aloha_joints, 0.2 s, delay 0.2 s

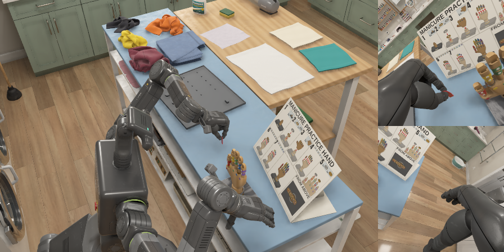R joints 157 69 -87 94 -82 108 -154, 412 -401 322, 0 0 -100, 100 0 0, 96, tips 15 -12 123, 21 106 124, 4 106 125, -13 107 122, -28 104 102. L joints 145 22 -89 105 88 -100 93, 468 39 241, 12 3 -99, -97 -22 -13, 0, tips 15 -40 124, 17 -53 126, 7 -45 63, -10 -42 56, -22 -42 51. Torso joints 145. Base. Camera 146 -986 1296, 14 72 -68, 97 -24 -5
[2.531, 0.379, -1.546, 1.840, 1.536, -1.743, 1.622, 0.00, 0.015, -0.040, 0.124, 0.017, -0.053, 0.126, 0.007, -0.045, 0.063, -0.010, -0.042, 0.056, -0.022, -0.042, 0.051, 2.734, 1.211, -1.517, 1.643, -1.440, 1.887, -2.685, 1.00, 0.015, -0.012, 0.123, 0.021, 0.106, 0.124, 0.004, 0.106, 0.125, -0.013, 0.107, 0.122, -0.028, 0.104, 0.102, 0.145, 0.000, 0.000, 0.000]

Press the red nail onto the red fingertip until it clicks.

[2.513, 0.208, -1.558, 1.737, 1.518, -1.722, 1.689, 0.00, 0.016, -0.052, 0.120, 0.018, -0.041, 0.121, 0.007, -0.045, 0.063, -0.010, -0.042, 0.056, -0.021, -0.041, 0.052, 2.739, 1.205, -1.514, 1.640, -1.438, 1.891, -2.682, 1.00, 0.015, -0.012, 0.123, 0.021, 0.106, 0.124, 0.004, 0.106, 0.125, -0.013, 0.107, 0.122, -0.028, 0.104, 0.102, 0.144, 0.000, 0.000, 0.000]
